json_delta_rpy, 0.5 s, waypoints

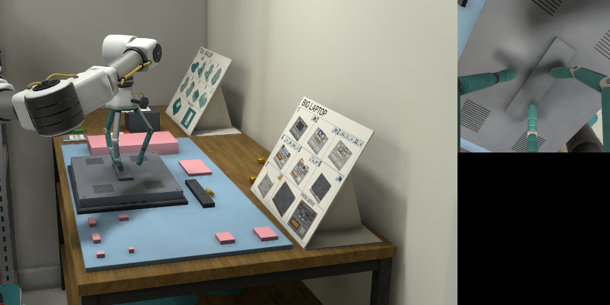R 444 -246 73, 0 1 -100, -100 -5 0, 58, tips 0 -36 199, 32 15 199, -32 15 200. Base. Camera 228 -1886 553, 28 92 -27, 96 -29 1

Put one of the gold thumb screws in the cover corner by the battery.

{"arm": {"position": {"x": 120.6, "y": -13.6, "z": 5.8}, "rotation": {"roll": -0.2, "pitch": -0.1, "yaw": 36.3}, "grip": 0.22, "thumb": {"thumb_x": 0.0, "thumb_y": 12.3, "thumb_z": -0.7}, "index": {"index_x": -13.8, "index_y": -4.8, "index_z": -0.8}, "middle": {"middle_x": 6.1, "middle_y": -0.7, "middle_z": -1.0}}, "base": {"forward": -0.1, "left": 0.0, "turn_left": 0.0}}
